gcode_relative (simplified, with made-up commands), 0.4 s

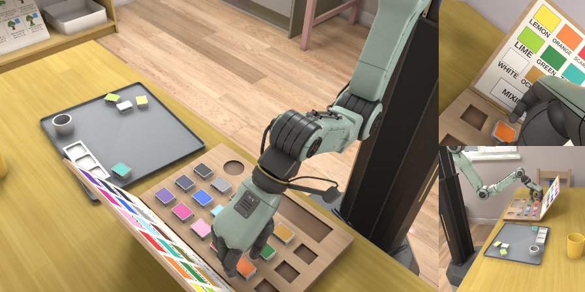R 618 220 917, 0 0 -100, 98 22 0, 21, tips 19 28 149, 20 84 150, 8 52 86, -13 49 76. Base. Camera 865 564 1607, -36 -64 -68, -87 49 0

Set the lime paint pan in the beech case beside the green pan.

G91 G1 X4.7 Y-68.4 Z23.4 A-0.8 B-0.1 C3.4 S20.6
M100 (middle) -1.0 -0.3 2.5
M100 (ring) 0.0 -0.1 1.0
